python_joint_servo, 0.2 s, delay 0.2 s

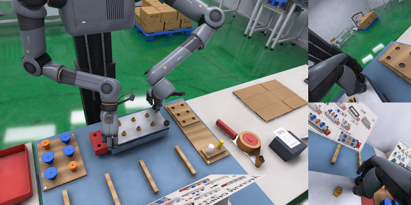R joints -6 15 -50 104 -30 -79 79, 425 -76 101, 1 2 -100, 91 -42 0, 36, tips 16 21 124, 26 73 125, 6 73 124, -13 41 65. L joints 53 55 -92 115 90 -80 -121, 307 177 101, 1 0 -100, 98 -17 1, 36, tips 17 -20 124, 26 -72 124, 6 -73 124, -13 -41 65. Torso joints 859. Base. Camera 937 -230 821, -62 39 -68, 46 88 9
right.servo_j([-0.097, 0.260, -0.869, 1.807, -0.532, -1.374, 1.375])
right.gripper.move(0.036)
right.move_thumb(0.016, 0.021, 0.124)
right.move_index(0.026, 0.073, 0.125)
right.move_middle(0.006, 0.073, 0.124)
right.move_ring(-0.013, 0.041, 0.065)
left.servo_j([0.931, 0.953, -1.613, 2.008, 1.578, -1.396, -2.107])
left.gripper.move(0.036)
left.move_thumb(0.017, -0.020, 0.124)
left.move_index(0.026, -0.072, 0.124)
left.move_middle(0.006, -0.073, 0.124)
left.move_ring(-0.013, -0.041, 0.065)
torso.move(0.859)
base.move(0.000, 0.000, 0.000)

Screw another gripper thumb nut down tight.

right.servo_j([0.061, 0.716, -0.967, 1.989, 0.034, -0.872, 0.722])
right.move_thumb(0.016, 0.020, 0.124)
right.move_ring(-0.013, 0.040, 0.066)
left.servo_j([0.756, 1.195, -1.462, 2.070, 1.725, -0.972, -1.617])
left.gripper.move(0.035)
left.move_thumb(0.016, -0.021, 0.124)
left.move_index(0.025, -0.072, 0.125)
left.move_middle(0.006, -0.073, 0.125)
left.move_ring(-0.013, -0.040, 0.066)
